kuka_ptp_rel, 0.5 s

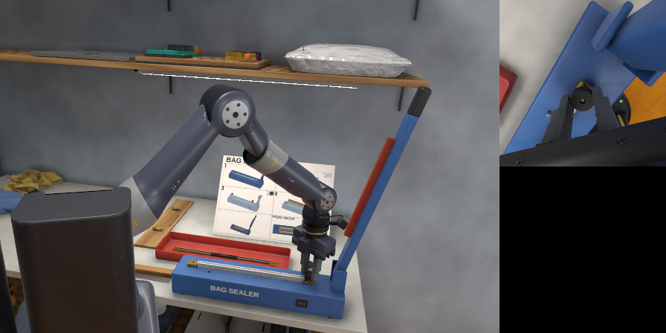R joints 84 51 75 0 54 165, 117 -514 100, 0 0 -100, -93 -37 0, 27. Torso joints 542. Base. Camera -655 -75 685, 90 -30 -32, -30 -95 5

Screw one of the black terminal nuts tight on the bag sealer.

PTP_REL {A1 0.05, A2 0.07, A3 -0.14, A4 0.15, A5 0.32, A6 -0.17}
GRIP(41.5)
